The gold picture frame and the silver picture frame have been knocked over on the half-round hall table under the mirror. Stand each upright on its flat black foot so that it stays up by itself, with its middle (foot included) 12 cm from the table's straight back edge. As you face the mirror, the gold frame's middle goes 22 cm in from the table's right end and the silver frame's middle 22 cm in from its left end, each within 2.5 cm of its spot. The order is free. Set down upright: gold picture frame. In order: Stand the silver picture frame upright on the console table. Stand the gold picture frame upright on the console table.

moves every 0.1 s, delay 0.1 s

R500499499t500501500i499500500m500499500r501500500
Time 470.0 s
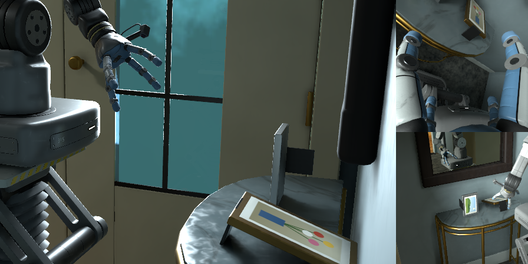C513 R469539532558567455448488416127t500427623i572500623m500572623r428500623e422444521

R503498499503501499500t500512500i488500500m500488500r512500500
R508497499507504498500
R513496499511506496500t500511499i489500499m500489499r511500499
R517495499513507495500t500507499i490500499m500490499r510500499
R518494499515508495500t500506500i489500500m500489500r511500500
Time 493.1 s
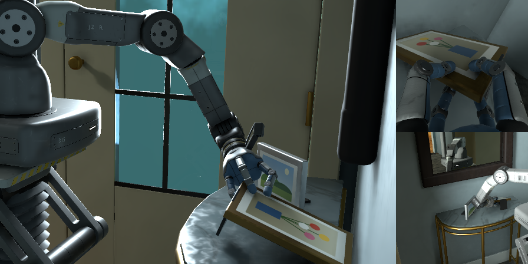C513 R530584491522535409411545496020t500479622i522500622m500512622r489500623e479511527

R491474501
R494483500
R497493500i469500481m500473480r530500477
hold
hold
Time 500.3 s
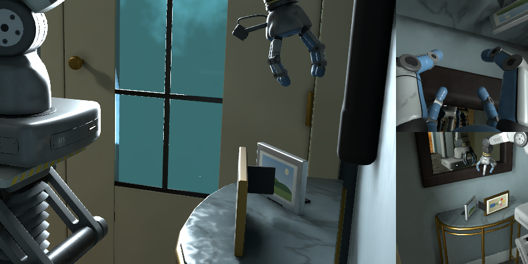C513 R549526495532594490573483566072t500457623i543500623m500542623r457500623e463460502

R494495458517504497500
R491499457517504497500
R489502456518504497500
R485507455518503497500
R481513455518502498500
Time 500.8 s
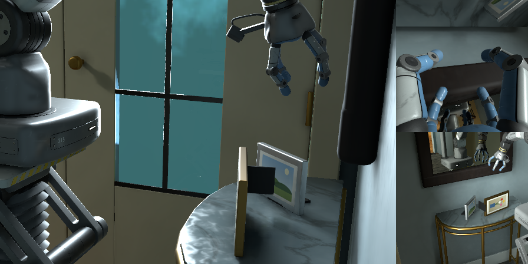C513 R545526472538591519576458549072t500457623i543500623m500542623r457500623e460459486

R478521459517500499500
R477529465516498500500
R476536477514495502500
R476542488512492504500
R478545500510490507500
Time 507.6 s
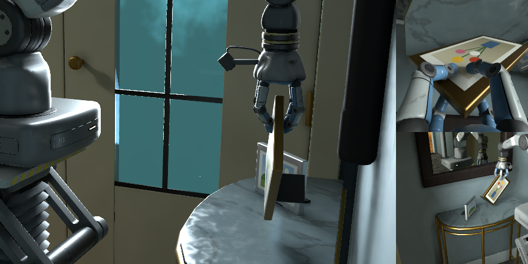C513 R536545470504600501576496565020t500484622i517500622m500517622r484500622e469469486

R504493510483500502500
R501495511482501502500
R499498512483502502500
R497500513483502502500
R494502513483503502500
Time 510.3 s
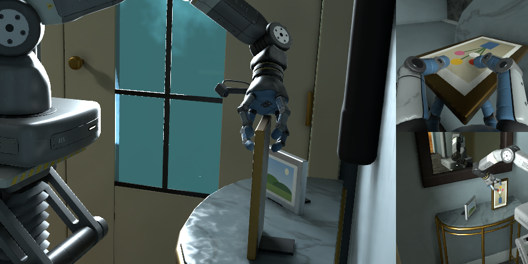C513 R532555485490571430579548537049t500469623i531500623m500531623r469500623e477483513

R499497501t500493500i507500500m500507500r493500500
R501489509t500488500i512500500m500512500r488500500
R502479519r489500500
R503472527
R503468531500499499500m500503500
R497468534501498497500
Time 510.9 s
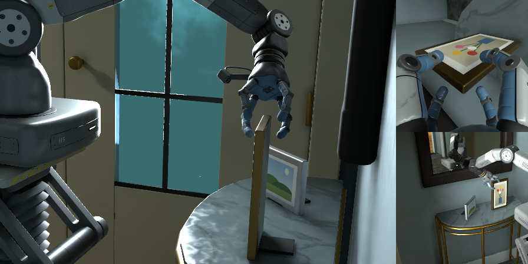C513 R534548493490571431580548538070t500458623i541500623m500542623r459500623e477483516

R489470534502498496500
R475478521501499499500
R464487505499501502500
R464493497499502503500
R471497494499502503500
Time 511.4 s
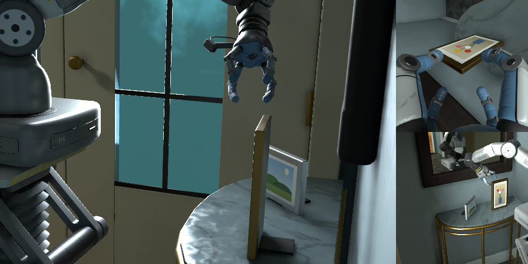C513 R525535507493572431580545540072t500458623i543500623m500542623r458500623e468471521

R483499496
R494499498500501501500
hold
R499499499
hold
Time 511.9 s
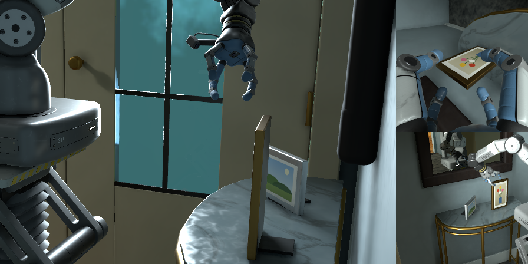C513 R517534505490571430579548538072t500458623i543500623m500542623r458500623e464466521

hold
hold
hold
hold
hold
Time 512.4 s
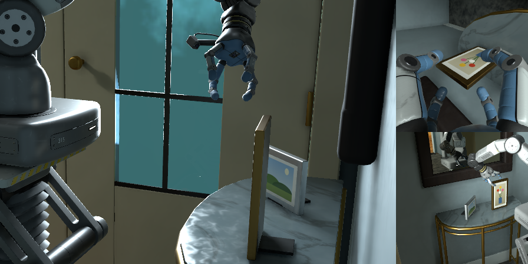C513 R517534506490571430579548538072t500458623i543500623m500542623r458500623e464466521

hold
hold
hold
hold
hold
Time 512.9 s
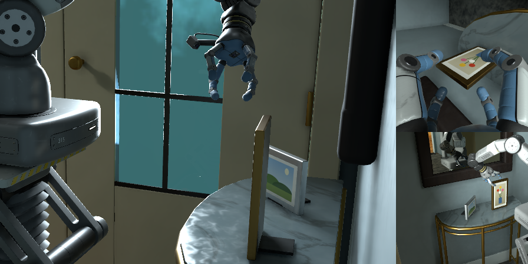C513 R517534505490571430579548538072t500458623i543500623m500542623r458500623e464466521

done
